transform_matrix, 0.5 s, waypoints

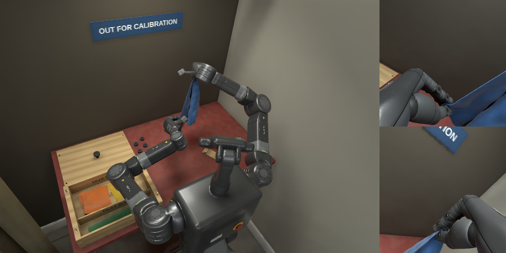R 566 -227 1338, 37 -14 -92, 83 -40 39, 0, tips 14 39 126, 24 47 125, 6 51 126, -10 43 56, -22 42 51. L 531 -123 1124, 52 -75 -40, -83 -55 -6, 0, tips 15 -36 126, 25 -49 125, 8 -50 127, -10 -43 56, -22 -41 51. Base. Camera -318 369 2026, 59 -41 -69, -49 -87 9
right matrix: 0.420 0.829 0.369 0.566 0.907 -0.398 -0.139 -0.227 0.031 0.393 -0.919 1.338; gripper: 0.000; thumb: 0.014 0.039 0.126; index: 0.024 0.047 0.125; middle: 0.006 0.051 0.126; ring: -0.010 0.043 0.056; little: -0.022 0.042 0.051
left matrix: 0.179 -0.833 0.523 0.531 -0.364 -0.550 -0.751 -0.123 0.914 -0.056 -0.402 1.124; gripper: 0.000; thumb: 0.015 -0.036 0.126; index: 0.025 -0.049 0.125; middle: 0.008 -0.050 0.127; ring: -0.010 -0.043 0.056; little: -0.022 -0.041 0.051
base: 0.000 0.000 0.000

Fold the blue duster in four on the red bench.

right matrix: 0.350 0.867 0.355 0.571 0.934 -0.352 -0.062 -0.231 0.071 0.353 -0.933 1.323; thumb: 0.016 0.059 0.119; index: 0.022 0.040 0.122; middle: 0.005 0.043 0.122; ring: -0.010 0.043 0.055; little: -0.021 0.041 0.051
left matrix: 0.164 -0.868 0.469 0.540 -0.500 -0.483 -0.719 -0.102 0.851 -0.116 -0.513 1.126; thumb: 0.016 -0.057 0.119; index: 0.022 -0.041 0.123; middle: 0.006 -0.040 0.121; ring: -0.011 -0.042 0.056; little: -0.021 -0.041 0.051
